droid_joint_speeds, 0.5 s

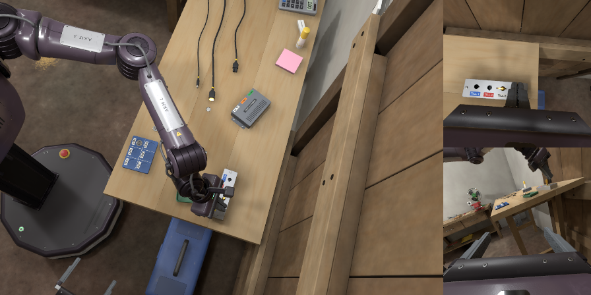R joints 32 66 -79 84 -3 62 -126, 419 -197 -8, 16 98 -10, 95 -18 -25, 110. L joints 80 21 -87 67 -63 -30 -49, 687 101 62, 50 3 -87, 6 -100 0, 1. Torso joints 708. Camera 673 -115 1129, -5 34 -94, 93 36 8

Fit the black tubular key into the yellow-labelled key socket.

[0.00, 0.00, 0.00, 0.00, 0.00, 0.00, 0.00, 0.00, 0.00, -0.01, 0.00, -0.01, 0.00, 0.00, 0.00, 1.00, 0.000]
